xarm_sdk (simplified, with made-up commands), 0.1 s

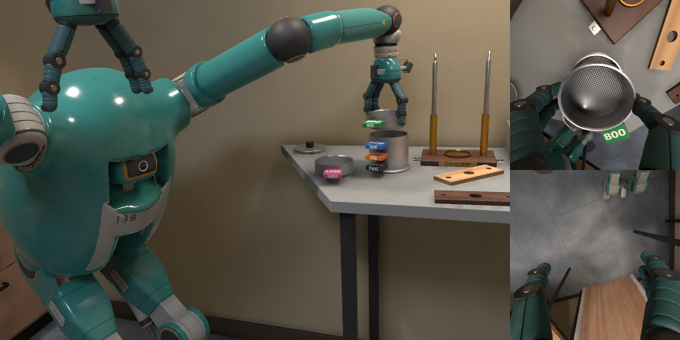R 403 -251 315, 0 0 -100, 0 100 0, 126, tips 0 -75 146, 12 74 147, -12 74 147. L 498 522 138, 0 1 -100, 87 -49 -1, 91, tips 0 57 146, 12 -51 147, -12 -52 147. Base. Camera 969 -656 382, -58 76 -28, 80 59 -8
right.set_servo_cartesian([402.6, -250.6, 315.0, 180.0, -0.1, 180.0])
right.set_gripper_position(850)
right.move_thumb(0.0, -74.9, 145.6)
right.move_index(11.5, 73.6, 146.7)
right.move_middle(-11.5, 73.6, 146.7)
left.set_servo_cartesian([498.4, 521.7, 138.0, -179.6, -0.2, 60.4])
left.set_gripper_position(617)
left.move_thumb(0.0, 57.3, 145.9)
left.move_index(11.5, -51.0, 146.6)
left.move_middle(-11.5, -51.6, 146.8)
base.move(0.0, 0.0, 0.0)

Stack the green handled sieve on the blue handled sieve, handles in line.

right.set_servo_cartesian([402.3, -249.9, 315.3, 180.0, 0.0, 180.0])
left.set_servo_cartesian([498.7, 521.7, 132.0, -179.7, 0.0, 60.1])
left.set_gripper_position(518)
left.move_thumb(0.0, 22.1, 143.2)
left.move_index(11.5, -20.8, 143.5)
left.move_middle(-11.5, -21.5, 143.9)
